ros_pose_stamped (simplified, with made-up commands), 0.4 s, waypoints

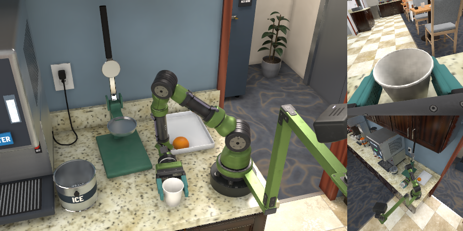R 242 55 52, 8 98 -17, 100 -8 0, 75. Camera 490 976 1040, -21 -79 -57, -97 26 0
pose: {position: {x: 0.2419, y: 0.0555, z: 0.0517}, orientation: {x: -0.563, y: -0.518, z: -0.475, w: 0.435}}
gripper: {position: 0.0749}

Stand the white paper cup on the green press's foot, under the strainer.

pose: {position: {x: 0.2419, y: 0.0583, z: 0.0489}, orientation: {x: -0.565, y: -0.519, z: -0.472, w: 0.434}}
gripper: {position: 0.0689}
